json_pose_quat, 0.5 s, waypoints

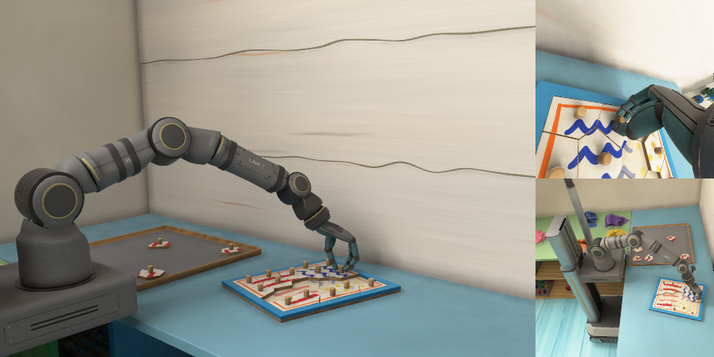R 649 -216 790, 2 2 -100, 62 -78 0, 11, tips 12 26 104, 18 49 105, 4 50 104. Base. Camera -435 -1113 1228, 68 71 -16, 72 -69 -3
{"arm": {"position": [0.649, -0.216, 0.790], "rotation": [0.005, -0.944, -0.330, -0.010], "gripper": 0.011, "thumb": [0.012, 0.026, 0.104], "index": [0.018, 0.049, 0.105], "middle": [0.004, 0.050, 0.104]}, "base": [0.000, 0.000, 0.000]}

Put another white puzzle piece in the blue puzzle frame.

{"arm": {"gripper": 0.029, "thumb": [0.011, 0.018, 0.104], "index": [0.017, 0.061, 0.105], "middle": [0.003, 0.060, 0.106]}}
